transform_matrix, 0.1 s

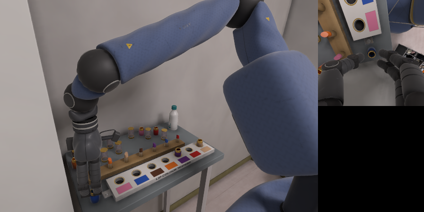R 411 267 69, -1 2 -100, -99 12 1, 34, tips 0 -29 177, 15 28 178, -15 27 178. Base. Camera -24 258 469, 85 -39 -37, -41 -91 2
matrix: -0.124 -0.992 -0.005 0.411 -0.992 0.124 0.023 0.267 -0.022 0.008 -1.000 0.069; gripper: 0.034; thumb: 0.000 -0.029 0.177; index: 0.015 0.028 0.178; middle: -0.015 0.027 0.178
base: 0.000 0.000 0.000

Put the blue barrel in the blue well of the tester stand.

matrix: -0.128 -0.992 -0.005 0.411 -0.992 0.128 0.022 0.266 -0.022 0.008 -1.000 0.067; middle: -0.015 0.026 0.178
